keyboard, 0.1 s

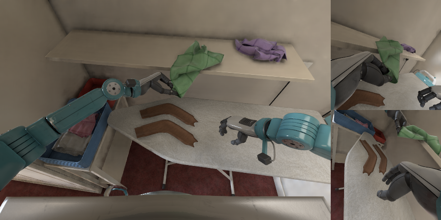R 236 505 237, 0 100 0, -58 0 82, 31, tips 15 24 125, 21 70 126, 4 70 126. L 37 408 379, 89 38 -26, -30 5 -95, 0, tips 15 -40 124, 21 -48 125, 4 -46 125. Base. Head 0 54. Camera 1527, 0 81 58, 100 0 0

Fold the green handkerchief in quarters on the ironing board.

L> a2 r2 s2 i1 e1 j2
